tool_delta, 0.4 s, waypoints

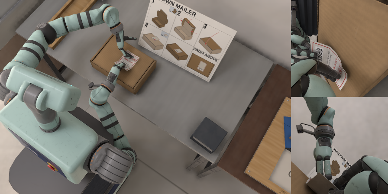R -120 1213 587, 41 61 68, 36 -79 49, 0, tips 13 33 104, 18 42 105, 4 42 104. L -71 1220 690, 75 67 1, 22 -25 94, 77, tips 13 6 105, 15 -81 106, 4 -85 105. Base. Camera 1318, -1 94 34, 100 1 0

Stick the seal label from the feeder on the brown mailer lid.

R500498501t501508497i499494498m500497499 L501499501500500500502t501500499i504493498m500500500 B500501500
